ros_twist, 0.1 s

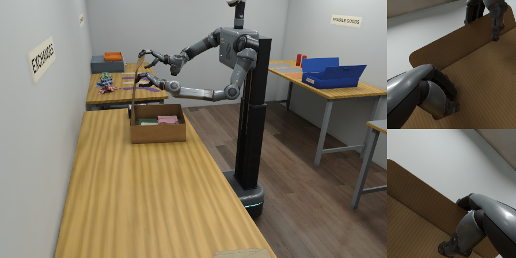R 672 -46 474, 90 -3 -44, 44 -4 90, 60, tips 17 8 124, 27 86 125, 6 85 125, -16 85 121. L 720 109 379, 81 -40 -42, -38 18 -91, 14, tips 17 -32 123, 25 -62 125, 6 -62 125, -14 -63 120. Base. Camera 899 1868 860, -26 -87 -41, -96 28 1

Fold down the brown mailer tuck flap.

right_twist: {linear: {x: 0.000, y: 0.002, z: -0.012}, angular: {x: 0.01, y: -0.27, z: -0.12}}
right_gripper: {position: 0.058}
right_thumb: {thumb_x: 0.000, thumb_y: 0.000, thumb_z: 0.000}
right_index: {index_x: 0.000, index_y: 0.000, index_z: 0.000}
right_middle: {middle_x: 0.000, middle_y: 0.000, middle_z: 0.000}
right_ring: {ring_x: 0.000, ring_y: 0.000, ring_z: 0.000}
left_twist: {linear: {x: 0.000, y: 0.000, z: 0.000}, angular: {x: 0.00, y: 0.00, z: 0.00}}
left_gripper: {position: 0.013}
left_thumb: {thumb_x: 0.000, thumb_y: 0.000, thumb_z: 0.000}
left_index: {index_x: 0.000, index_y: 0.000, index_z: 0.000}
left_middle: {middle_x: 0.000, middle_y: 0.000, middle_z: 0.000}
left_ring: {ring_x: 0.001, ring_y: 0.011, ring_z: 0.008}
cmd_vel: {linear: {x: 0.000, y: 0.000}, angular: {z: 0.00}}
